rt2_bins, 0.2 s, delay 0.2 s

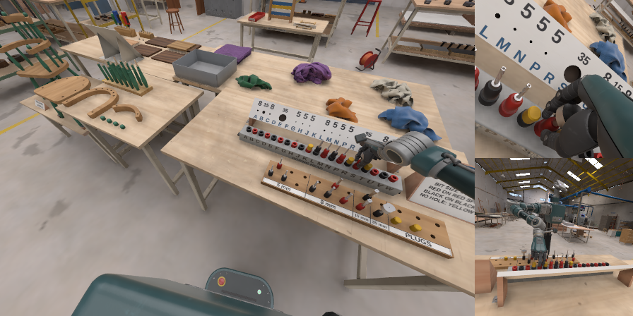R 608 -373 88, 1 1 -100, 97 -26 1, 14, tips 15 29 124, 25 56 126, 5 60 125, -10 43 56, -22 42 51. Base. Camera 127 10 614, 59 14 -79, 22 -98 0

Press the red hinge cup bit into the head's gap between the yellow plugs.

0 128 128 131 128 128 128 138 128 122 128 127 137 128 128 136 128 128 127 132 128 127 132 128 128 128
